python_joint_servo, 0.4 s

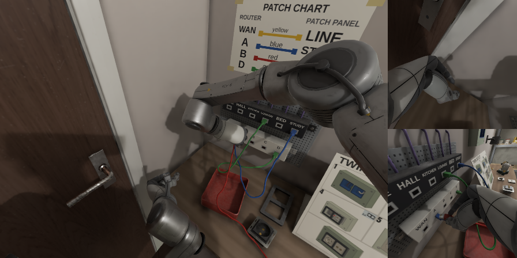R joints 112 6 -115 61 -91 92 1, 682 41 995, 61 -8 -79, -12 -99 0, 2, tips 16 35 134, 18 59 135, 7 48 68, -11 47 60. L joints -7 6 -34 132 -51 -89 144, 489 237 919, 92 -11 -37, 3 -94 34, 12, tips 15 -30 135, 16 -70 136, 7 -47 80, -11 -44 71. Torso joints 716. Base. Head 19 37. Camera 137 30 1429, 76 26 -60, 32 -95 0
right.servo_j([1.954, 0.098, -2.000, 1.058, -1.586, 1.607, 0.023])
right.gripper.move(0.002)
right.move_thumb(0.016, 0.035, 0.134)
right.move_index(0.018, 0.059, 0.135)
right.move_middle(0.007, 0.048, 0.068)
right.move_ring(-0.011, 0.047, 0.060)
left.servo_j([-0.121, 0.100, -0.585, 2.301, -0.891, -1.550, 2.507])
left.gripper.move(0.012)
left.move_thumb(0.015, -0.030, 0.135)
left.move_index(0.016, -0.070, 0.136)
left.move_middle(0.007, -0.047, 0.080)
left.move_ring(-0.011, -0.044, 0.071)
torso.move(0.716)
base.move(0.000, 0.000, 0.000)
head.move(0.331, 0.642)

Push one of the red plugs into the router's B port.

right.servo_j([1.860, 0.086, -2.012, 0.895, -1.488, 1.734, 0.074])
right.gripper.move(0.000)
right.move_thumb(0.020, 0.070, 0.120)
right.move_index(0.024, 0.026, 0.118)
left.servo_j([-0.122, 0.101, -0.585, 2.301, -0.891, -1.549, 2.508])
left.move_thumb(0.015, -0.030, 0.134)
left.move_index(0.016, -0.071, 0.136)
